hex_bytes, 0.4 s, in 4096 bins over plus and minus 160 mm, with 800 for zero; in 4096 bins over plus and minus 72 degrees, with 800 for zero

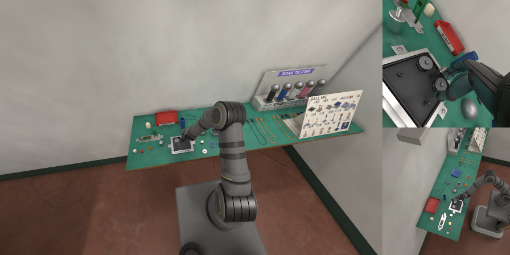R -41 740 501, 5 100 2, -38 0 93, 41, tips 13 12 105, 20 66 105, 5 66 106. Base. Camera 1556, 0 78 63, 100 0 0

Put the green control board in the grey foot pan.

7CC7FB5148008008007B1800800800800800800800800800800800800
